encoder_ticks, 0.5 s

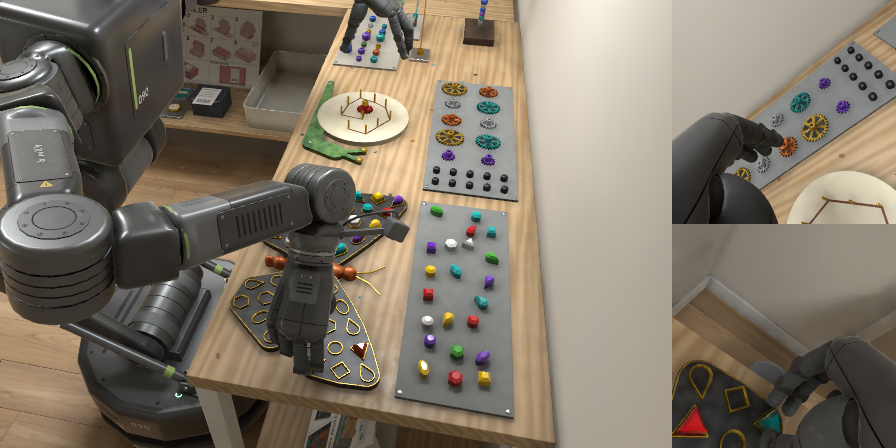R joints 105 55 -108 108 -113 106 -39, 469 -366 817, 0 0 -100, 0 -100 0, 18, tips 15 30 125, 24 63 126, 6 63 126, -10 41 65, -21 39 59. L joints 85 60 -53 130 66 -98 60, 449 230 961, 0 0 -100, -100 0 0, 96, tips 15 12 123, 21 -106 124, 4 -106 125, -13 -107 122, -28 -104 102. Torso joints 192. Base. Camera 583 -776 1467, -15 71 -69, 98 20 0
3246,2675,817,3273,762,3257,1606,18,15,30,125,24,63,126,6,63,126,-10,41,65,-21,39,59,3010,2726,1447,3522,2801,938,2734,96,15,12,123,21,-106,124,4,-106,125,-13,-107,122,-28,-104,102,192,0,0,2048

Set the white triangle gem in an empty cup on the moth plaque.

3252,2535,846,3197,757,3236,1516,18,15,30,125,24,63,126,6,63,126,-10,41,66,-21,40,59,3010,2726,1447,3522,2801,938,2734,96,15,12,123,21,-106,124,4,-106,125,-13,-107,122,-28,-104,102,192,0,0,2048
